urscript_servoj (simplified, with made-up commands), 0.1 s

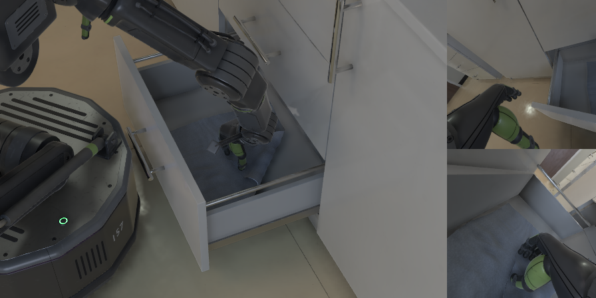R joints 22 52 -83 54 -7 24 46, 319 -383 120, 4 -4 -100, 61 79 -1, 42, tips 15 18 125, 21 76 126, 4 75 126, -13 75 122, -27 79 109. L joints 15 3 -57 114 -17 -98 53, 358 -34 394, 0 0 -100, -100 0 0, 96, tips 15 12 123, 21 -106 124, 4 -106 125, -13 -107 122, -28 -104 102. Torso joints 14. Camera -762 -859 1420, 62 29 -73, 41 -91 -2
right: servoj([0.3878, 0.9028, -1.4469, 0.9405, -0.1236, 0.4201, 0.8028])
right: rq_move(142)
right: set_thumb([0.015, 0.018, 0.125])
right: set_index([0.021, 0.076, 0.126])
right: set_middle([0.004, 0.075, 0.126])
right: set_ring([-0.013, 0.075, 0.122])
right: set_little([-0.027, 0.079, 0.109])
left: servoj([0.2579, 0.0551, -1.0018, 1.9821, -0.2995, -1.7139, 0.9289])
left: rq_move(0)
left: set_thumb([0.015, 0.012, 0.123])
left: set_index([0.021, -0.106, 0.124])
left: set_middle([0.004, -0.106, 0.125])
left: set_ring([-0.013, -0.107, 0.122])
left: set_little([-0.028, -0.104, 0.102])
set_torso([0.014])

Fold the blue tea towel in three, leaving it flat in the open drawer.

right: servoj([0.3823, 0.9040, -1.4433, 0.9347, -0.1220, 0.4250, 0.7980])
right: rq_move(166)
right: set_thumb([0.015, 0.021, 0.125])
right: set_index([0.021, 0.069, 0.126])
right: set_middle([0.004, 0.070, 0.126])
right: set_ring([-0.013, 0.069, 0.122])
right: set_little([-0.027, 0.075, 0.109])
